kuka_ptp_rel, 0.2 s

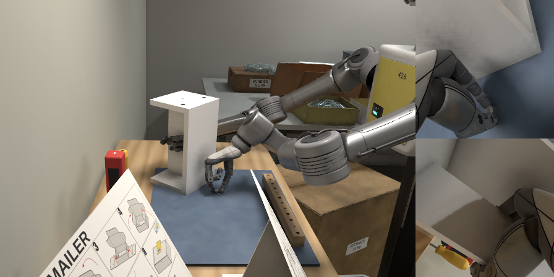R joints 43 34 -38 55 -34 60 -10, 770 -117 139, 76 65 -3, -65 76 -1, 20, tips 15 24 131, 23 66 131, 7 55 131, -11 64 131. L joints 68 25 -87 103 31 -85 80, 620 -32 27, 3 24 -97, -97 25 3, 1, tips 17 -39 134, 17 -64 135, 7 -48 72, -11 -44 63. Torso joints 682. Base. Camera 805 1023 590, -13 -93 -35, -99 12 6

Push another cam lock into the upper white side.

R: GRIP(4.6)
L: PTP_REL {A1 0.02, A2 -0.03, A3 0.02, A4 -0.15, A5 0.03, A6 0.09, A7 -0.08}
L: GRIP(0.0)
L: SET_middle({middle_x 0.1, middle_y -1.1, middle_z -2.0})
L: SET_ring({ring_x 0.0, ring_y -1.0, ring_z -1.0})
